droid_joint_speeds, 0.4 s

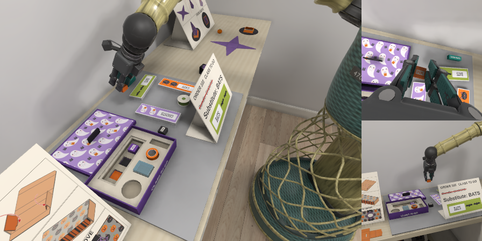R joints 114 29 54 93 77 70 101, 908 -184 149, 44 -30 -84, -57 -82 0, 27. Torso joints 596. Base. Camera 760 438 561, -7 -70 -71, -99 12 -2

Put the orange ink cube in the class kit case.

[-0.07, -0.37, 0.10, -0.18, 0.10, 0.07, 0.10, 1.00, 0.000, 0.000, 0.000, 0.000]
